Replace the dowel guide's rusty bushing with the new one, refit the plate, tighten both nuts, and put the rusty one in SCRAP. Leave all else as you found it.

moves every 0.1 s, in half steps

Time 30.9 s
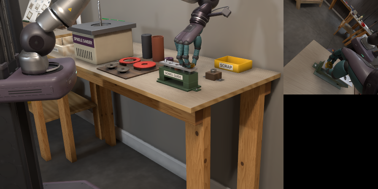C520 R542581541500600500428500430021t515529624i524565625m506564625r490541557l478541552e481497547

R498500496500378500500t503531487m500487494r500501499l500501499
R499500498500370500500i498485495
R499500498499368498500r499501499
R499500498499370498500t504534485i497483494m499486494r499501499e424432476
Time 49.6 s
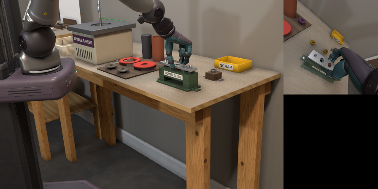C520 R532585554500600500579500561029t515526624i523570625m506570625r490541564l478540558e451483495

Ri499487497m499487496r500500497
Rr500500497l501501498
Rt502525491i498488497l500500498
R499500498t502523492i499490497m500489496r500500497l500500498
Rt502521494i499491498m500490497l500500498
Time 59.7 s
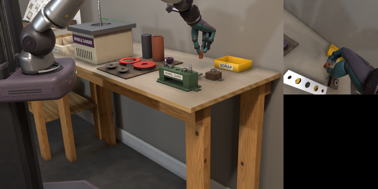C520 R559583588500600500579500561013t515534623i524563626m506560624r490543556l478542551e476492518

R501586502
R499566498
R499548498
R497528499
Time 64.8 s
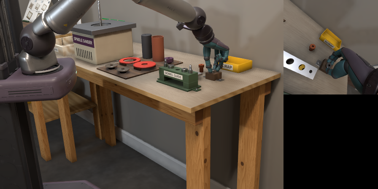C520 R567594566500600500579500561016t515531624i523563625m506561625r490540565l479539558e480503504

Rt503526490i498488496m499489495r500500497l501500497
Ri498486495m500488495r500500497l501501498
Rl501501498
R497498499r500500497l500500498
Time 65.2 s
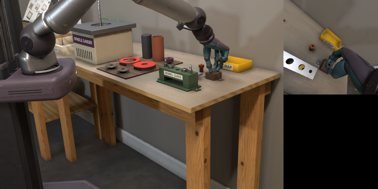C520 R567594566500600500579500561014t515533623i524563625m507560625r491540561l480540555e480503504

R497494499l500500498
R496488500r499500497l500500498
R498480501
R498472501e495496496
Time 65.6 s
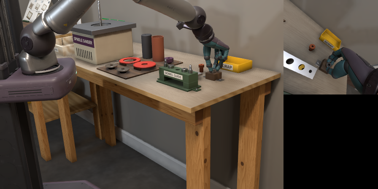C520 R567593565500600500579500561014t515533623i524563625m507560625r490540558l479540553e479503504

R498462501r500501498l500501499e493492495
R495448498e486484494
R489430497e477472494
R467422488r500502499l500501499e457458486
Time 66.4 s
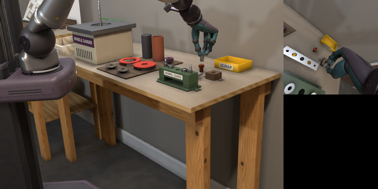C520 R553576561501600500579499561014t515533623i524563625m507560625r490543556l478541551e464489499

R370496457
R391504464
R418510473
R447516485
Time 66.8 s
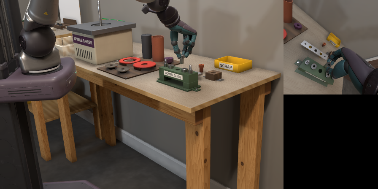C520 R536576556501600500579499561014t515533623i524563625m507560625r490543556l478541551e449482495

R471522492
R487520496
R495514498
hold
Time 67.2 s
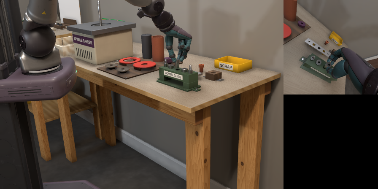C520 R532580554500600500579499561014t515533623i524563625m507560625r490543556l478541551e448482494

hold
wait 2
R502500499
R504502498
R504506498
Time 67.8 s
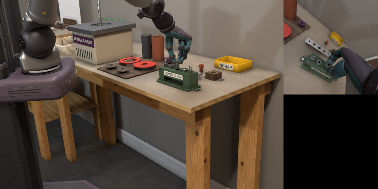C520 R532580554500600500579500561014t515533623i524563625m507560625r490543556l478541551e449482494

R502508499
R500508500
R500508500t505524491i497485495m499489495
hold
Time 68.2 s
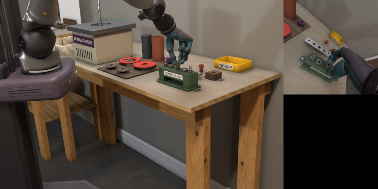C520 R532582554500600500579500561014t515533623i524563625m507560625r490543556l478541551e450482494

hold
hold
hold
R497508499
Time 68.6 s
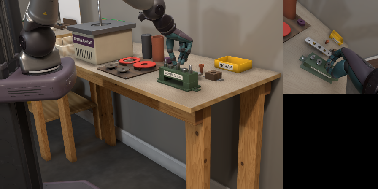C520 R532582554500600500579500561014t516532624i524563625m507559625r490543556l478541551e450483494

R497516499
R498522501
R498520501
R498514501500500500500
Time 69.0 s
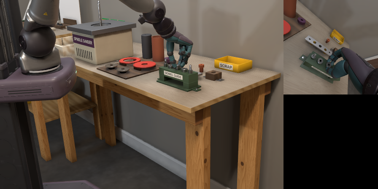C520 R532585554500600500579500561014t516532624i524563625m507559624r490543556l478541551e452483494

Rt502525490m499491496
R498504501
hold
hold
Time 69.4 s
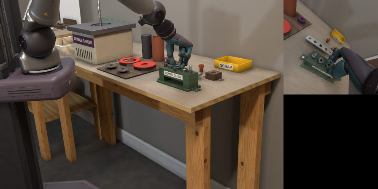C520 R532586554500600500579500561013t515532624i524562625m506559624r490543556l478541551e452484494

hold
Rt502513496i499492497m500496498
Rt501500500i500500501m500499500
Rt500498500i500502500m500502500
Rt500497500i500504500m500504500
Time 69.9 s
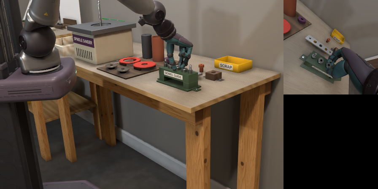C520 R532586554500600500579500561017t515529624i524563626m506559625r490543556l478541551e452484494

Rt500497500i500505500m500505500
Ri500503500
hold
Rm500503500r500500503l500500503
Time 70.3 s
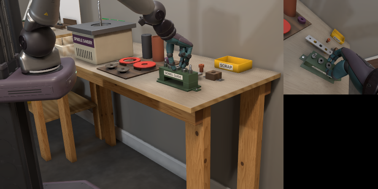C520 R532586554500600500579500561024t515527624i524567625m506564625r490543556l478541551e452484495

Rt500499500m500503500r500499504l500499503
Rr500498507l501498506
Rl500499503
Rm500501500r500501503
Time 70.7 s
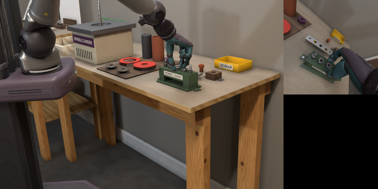C520 R532586554500600500579500561026t515526624i524567625m506567625r490541563l478540556e452484495

R498496501r500500502l500500502
R498492501r500500502
R498484501
R499470498r500499501l500500501
R500458504t500491500i500509500m500509500
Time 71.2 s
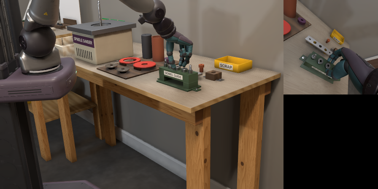C520 R532584554500600500579500561027t515526624i524567625m506568625r490541565l478540558e451483494

R504450516l501500501
R511456544l501499501
R523470578500498500500
R530488606
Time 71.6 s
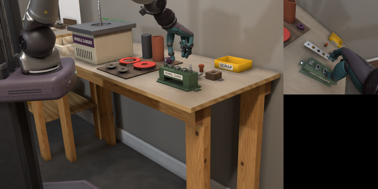C520 R534577560500600500579500562044t515518624i524576625m506577625r490540566l479539559e451481498

R534504622e567504580
R529524613500498500500e567512578
R523552587
R513568556
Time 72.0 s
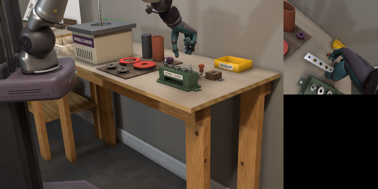C520 R539579576499600500578501562044t515517624i524576625m506577625r490540566l479539559e462482510

R506570529
R501554511
R498534501
R497518499
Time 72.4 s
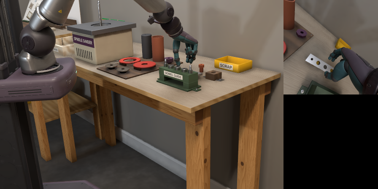C520 R541590581500600500578500563044t515517624i524576625m506577625r490540566l479539559e468485516

hold
hold
hold
R499498498
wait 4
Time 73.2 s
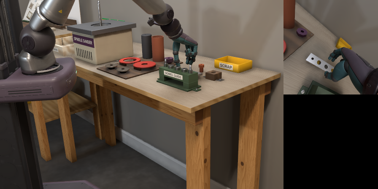C520 R540591581500600500578500563044t515517624i524576625m506577625r490540566l479539559e468485516

R497512499500498500500
R497524499
R497536499
R497536499t500505500i500495500m500496500
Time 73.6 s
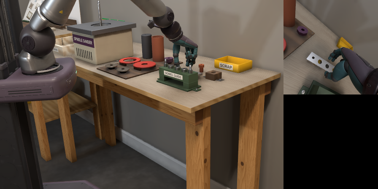C520 R540595581500600500578500563044t515517624i524576625m506577625r490540566l479539559e470486517

R498526501
R497516499i500495500m500496500
Rt500504500i500495500m500496500
Rm500496500
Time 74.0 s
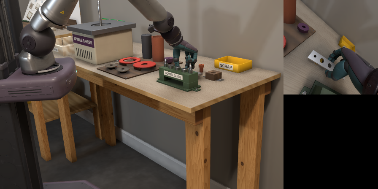C520 R540598581500600500577500563034t515522624i524570625m506572625r490540566l479539559e471487518

Rt500503500i499500500m500496500
Rt500505499i499497499m500499499
Rt501515496i499492498m500495498r500501498l500501498
Rt502525492i499487496m500490496r500500497l501500497
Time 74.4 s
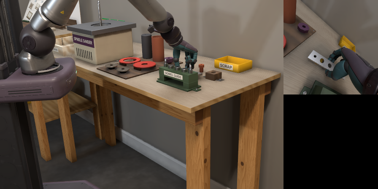C520 R540598581500600500577500563030t515524624i524569625m506570625r490540565l479539559e471487519

Rt503526492i499486496m500488496l501500497
Ri498485496m500487496r500500497l501500497
Rr500500497
Rt503526492r500500497l500500498
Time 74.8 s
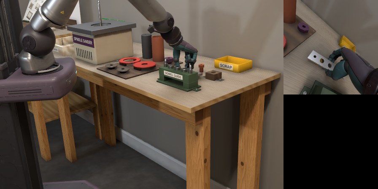C520 R540598581500600500577500563028t515525624i524568625m507569624r491540561l480539555e471487519

R499496498t503525492i499487496m499489496r500500497l500500498
R499492498t503523493i499488497m499491497l500500498
R499484498t502520494i499489497m499492497r499501498l500501498
R499474498t502518495i498490498m500493498r499501498
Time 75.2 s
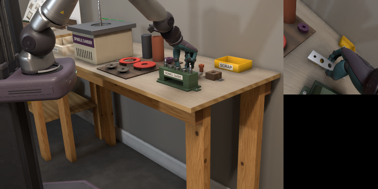C520 R540598581500600500577500563029t515525624i524568625m506569625r490540558l479540553e471487518

R499458498t502517496i498491498l500501499
R499440498t502516496i499491498m500493498r500501499l500501499
R495418491t502515496i499491498
R492398480t502514497i499492498m500494498r500501499l500501499
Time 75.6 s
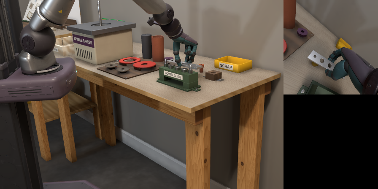C520 R540589581500600500577500563029t515525624i524568625m506569625r490541557l478541551e467485515

R482402448r500501499
R471424414500502500500t501515496i499491498r500501499
R463456389t501516496m499493498r500502499
R462478383500504500500e431498414
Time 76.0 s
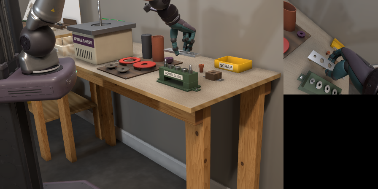C520 R537576570500600500578500563029t515525624i524568625m506569625r490542556l478542551e456480505

R466494396e443506426
R474504419
R482512448
R491518473
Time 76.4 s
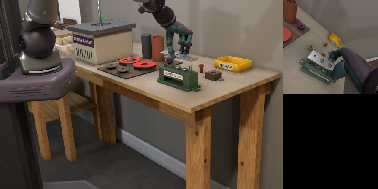C520 R532576556500600500579500562029t515525624i524568625m506569625r490543555l478542551e448481495

R494518489
hold
R497504499
hold
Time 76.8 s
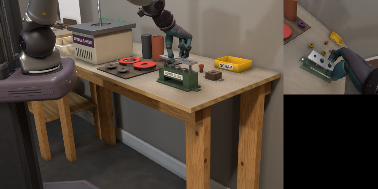C520 R532579554500600500579500562029t515525624i524568626m506569625r490543556l478542551e448482494

hold
hold
R500500500500502500500
R501502502
R501506502
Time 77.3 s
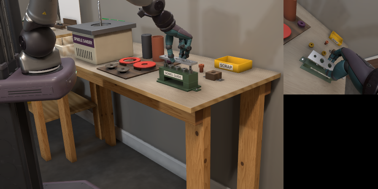C520 R532579554500600500579500561029t515525624i524568626m506569625r490543555l478542551e448482494

R498508501
R498512501
R497512499
hold
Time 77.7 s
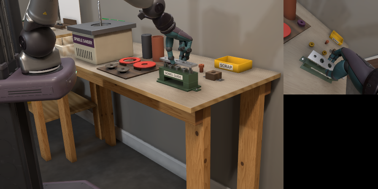C520 R532581554500600500579500561029t515525624i524568626m506569625r490543556l478542551e450482495

R498504501
hold
hold
hold
R499506498
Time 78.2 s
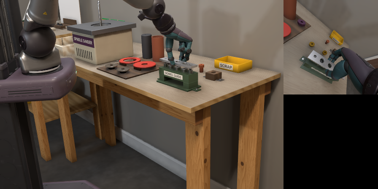C520 R532582555500600500579500561029t515524624i524568625m506569625r490543556l478542551e450482495

R499514498
R499516498
R498514501
R498508501t500515496i499492498m500494498
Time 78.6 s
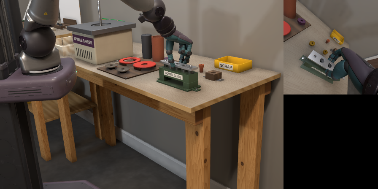C520 R532584554500600500579500561029t515524624i524568625m506569625r490543556l478542551e451483495

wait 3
Rt501512497i499494498m500495498
Rt500504499i500498499m500498499
Rt500499500i500501500m500501500
Rt500497500i500503500m500503500
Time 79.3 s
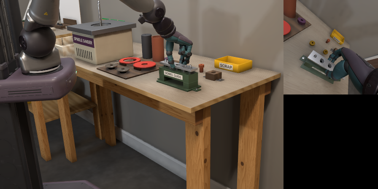C520 R532585555500600500579500561031t515523624i524569625m506569625r490543556l478542551e452483495

Rt500495500i500505500m500505500
Rt500495500i500506500m500505500r500498504l500498504
Rt500497500i500504500l500499503
Rt500499500r500498507l501498506
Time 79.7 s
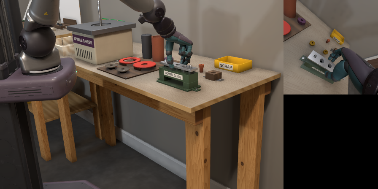C520 R532585555500600500579500561042t515518624i524575625m506575625r490542559l478540553e452483495

Rr500499504
Rr500500504l500500503
Rr500500502l500500502
R497496499r500500502l500500502
